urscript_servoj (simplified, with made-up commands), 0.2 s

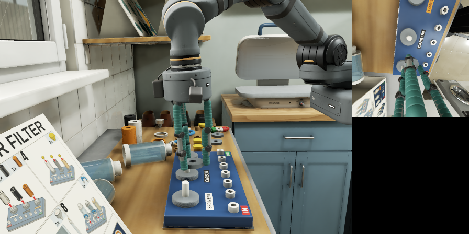R joints -32 -2 48 70 -20 76 49, 557 344 960, -5 0 -100, -59 -81 3, 44. Torso joints 792. Base. Camera 545 945 1207, 7 -97 -24, -100 -7 -3
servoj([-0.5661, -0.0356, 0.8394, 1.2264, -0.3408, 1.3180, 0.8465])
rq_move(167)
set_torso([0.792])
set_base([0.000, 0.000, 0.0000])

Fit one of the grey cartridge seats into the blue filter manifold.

servoj([-0.5936, -0.0589, 0.9792, 0.9330, -0.4337, 1.5036, 0.7545])
rq_move(187)
